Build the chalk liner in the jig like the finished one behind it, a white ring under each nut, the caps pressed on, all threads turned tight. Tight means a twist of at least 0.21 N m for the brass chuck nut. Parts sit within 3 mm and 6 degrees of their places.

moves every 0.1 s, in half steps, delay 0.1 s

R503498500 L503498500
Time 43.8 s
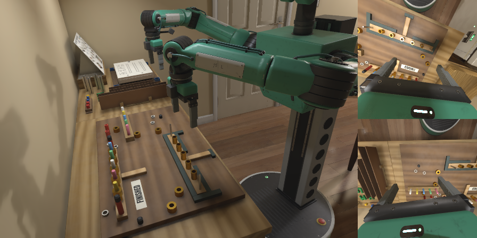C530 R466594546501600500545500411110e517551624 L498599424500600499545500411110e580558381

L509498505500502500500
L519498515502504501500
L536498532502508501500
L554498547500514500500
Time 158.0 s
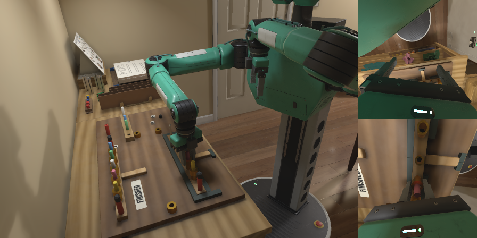C530 R498654433501600500584499554030e471587521 L567599470500600500494500400110e581543379

hold
hold
R504498501500492503500
R504498501500450503500
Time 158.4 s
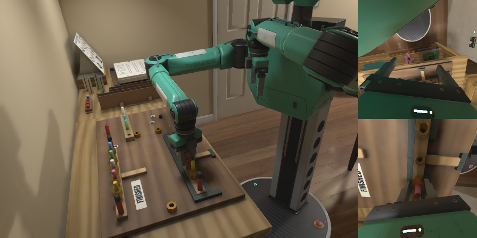C530 R498654433501600500584500554038e471587521 L567599470500600500494500400110e581543379

R503498500502404501500
R503498500500384500500e501496496
R503498500500382500500
R502498501502380501500
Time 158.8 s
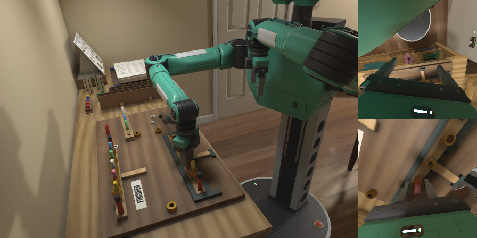C530 R498654433500600500540500592038e471586521 L567599470500600500494500400110e581543379

R502498501502380501500
R503498500500380500500e501496496
R503498500500380500500
R503498500502380501500
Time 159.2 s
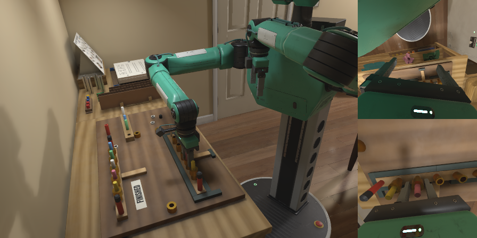C530 R498654433500600500453500589038e471585521 L567599470500600500494500400110e581543379

R502498501502380501500
R502498501500380500500e501494496
R502498501500382500500
R503498500500382500500
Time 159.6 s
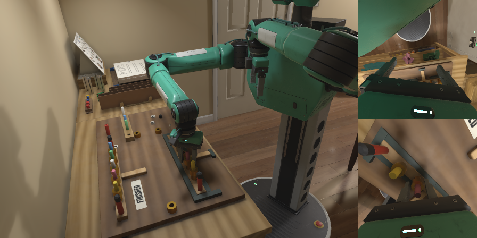C530 R498654433500600500402500518038e471584521 L567599470500600500494500400110e581543379

R503498500500380500500
R503498500500380500500
R502498501502380501500e498496499
R502498501502380501500
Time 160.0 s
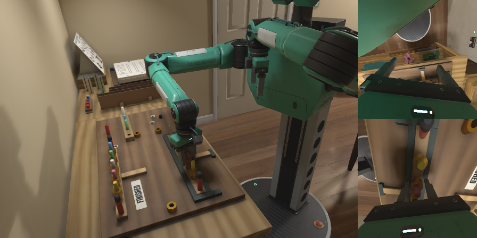C530 R498653433500600500424500435038e471584521 L567599470500600500494500400110e581543379

R503498500500380500500
R503498500500380500500
R502498501502384501500e502494494
R503498500502402501500
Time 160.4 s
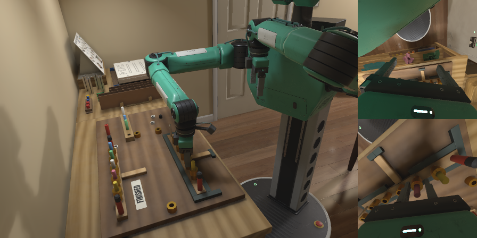C530 R498653433500600500504500400038e471584521 L567599470500600500494500400110e581543379

R503498500500424500482
R503498500500458500500
R503498500500486500500
hold
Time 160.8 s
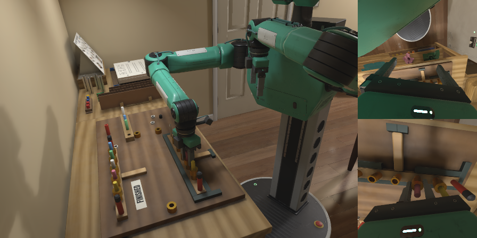C530 R498654433500600500557500418030e471583520 L567599470500600500494500400110e581543379

R503498500500508500500
R503498500500550500500
R503498500500596500500
R503498500500616500500e501498498
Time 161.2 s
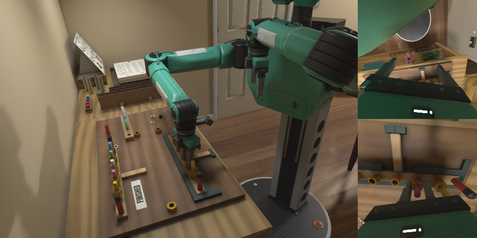C530 R498654433500600500544500410030e471583521 L567599470500600500494500400110e581543379

R503498500497618500500
R503498500497620500500
R503498500497620500500
R503498500497620500500
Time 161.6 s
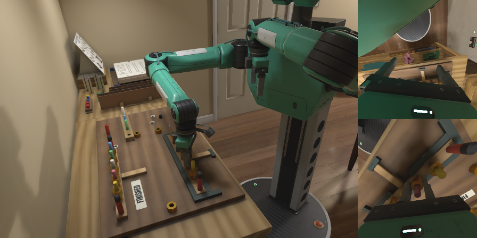C530 R498654433500600501459500409030e471583521 L567599470500600500494500400110e581543379

R501498498497620500500e500502497
R501498498499620502500
R501498498500620500500
R501498498499620502500
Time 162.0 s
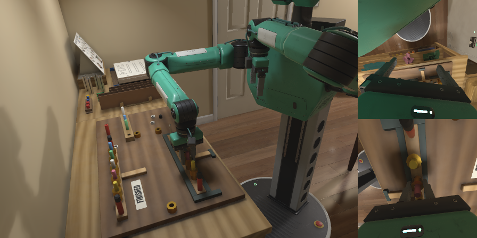C530 R498654433500600500403500475030e471584521 L567599470500600500494500400110e581543379

R501498498499620502500
R501498498497620500500e501498496
R501498498497620500500
R501498498497620500500
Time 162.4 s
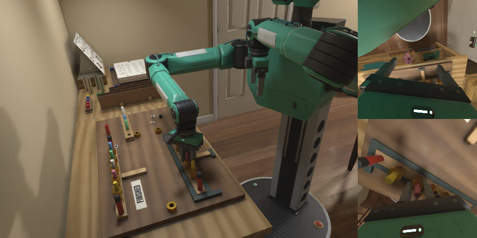C530 R498654433500600500420500560030e471585521 L567599470500600500494500400110e581543379

R501498498498620499500
R501498498497620500500
R501498498497620500500
R501498498497618500500e500502500
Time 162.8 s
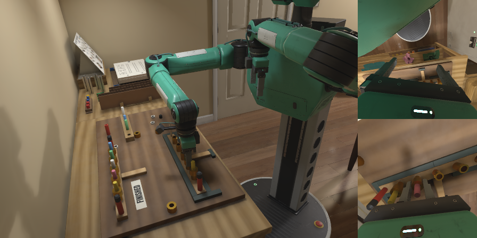C530 R498654433500600501498499600030e471586521 L567599470500600500494500400110e581543379

R501498498497608500500
R501498498497568500500
R501498498499528502500
hold
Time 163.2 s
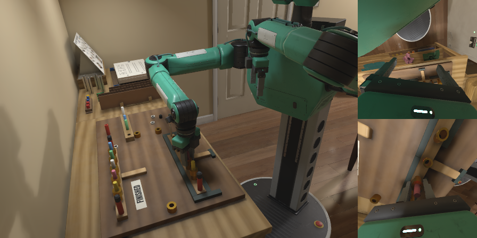C530 R498654433500600500564500577031e471586521 L567599470500600500494500400110e581543379

hold
R501498498500502500510
R501498498500502500507
hold
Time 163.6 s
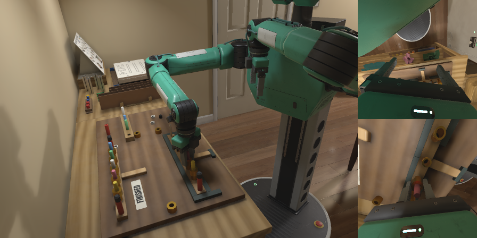C530 R498654433500600500566500575039e471586521 L567599470500600500494500400110e581543379

hold
R503494503
R503470503499494502500
R502444501499484502500
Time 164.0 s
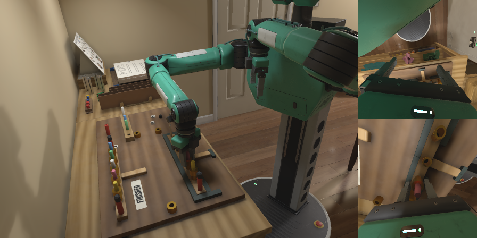C530 R498653433500600501566500575038e471586521 L567599470500600500494500400110e581543379

R495420509500472500500
R487408523501458498495
R464418550500442500500
R444438578500430500495
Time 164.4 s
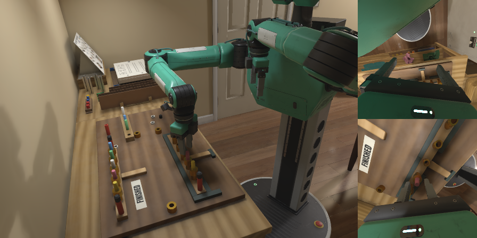C530 R496638435500600500550500587033e470579524 L567599470500600500494500400110e581543379

R430458595502426501500e494486601
R426472600502424501500e500492604
R426484600502424501500e505502610
R426488600502422501500
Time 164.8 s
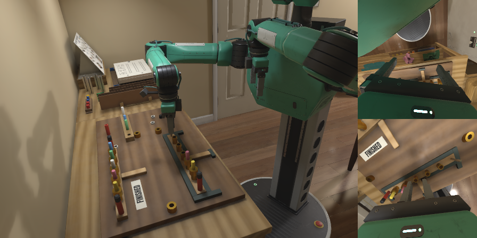C530 R482628454500600500497500600028e469575546 L567599470500600500494500400110e581543379

R426494600502422501500
R424498598502424501500
R424502598502424501500
R426504600502422501500
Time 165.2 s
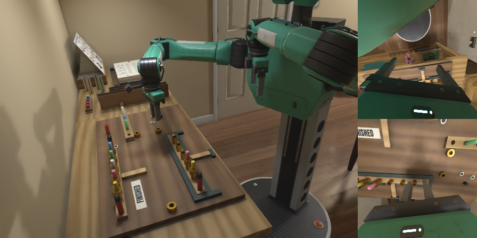C530 R466627476500600500443500582028e473578569 L567599470500600500494500400110e581543379

R426506600502422501500
R426508597502424501500
R426512597502424501500e530504558
R427514598502422501500e528504551
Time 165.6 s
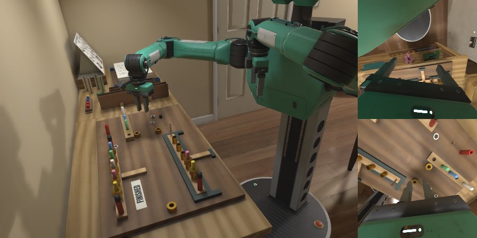C530 R449629498500600500408500539028e480581586 L567599470500600500494500400110e581543379

R427514598500422500500e527506546
R426516597500422500500
R426520597502422501500
R427524595502426501500
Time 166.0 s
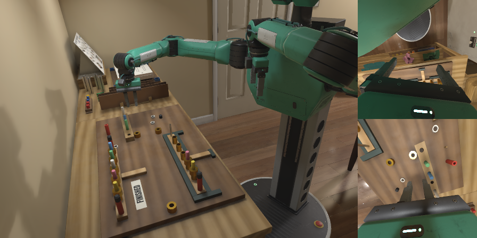C530 R433633520501600499402500482028e487582597 L567599470500600500494500400110e581543379

R431528591502436501500
R438530581500448503500
R457530558500464503500
R477524531502480501500
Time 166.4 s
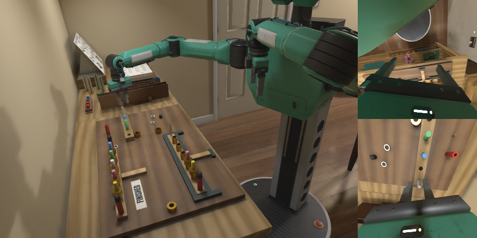C530 R418639541501600500421500438028e489584601 L567599470500600500494500400110e581543379

R493512512502490501500
hold
hold
hold
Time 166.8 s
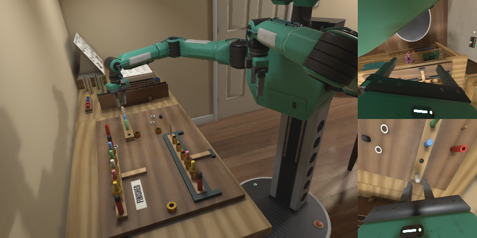C530 R414643545500600500428500431028e490584601 L567599470500600500494500400110e581543378

hold
hold
R504496498
hold
R504496498
